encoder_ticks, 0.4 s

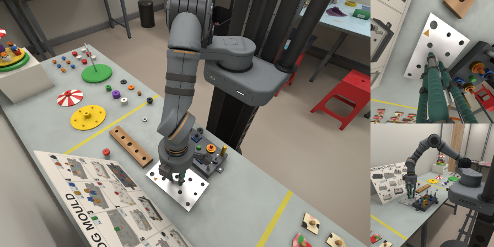R joints 50 -84 52 93 -10 41 37, 505 109 30, 0 1 -100, -26 -97 -1, 30. Torso joints 767. Base. Camera 694 293 657, -48 -41 -78, -67 74 3
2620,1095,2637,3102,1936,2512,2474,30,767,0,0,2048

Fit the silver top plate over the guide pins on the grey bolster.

2598,1118,2530,3118,1905,2619,2444,0,767,0,0,2048
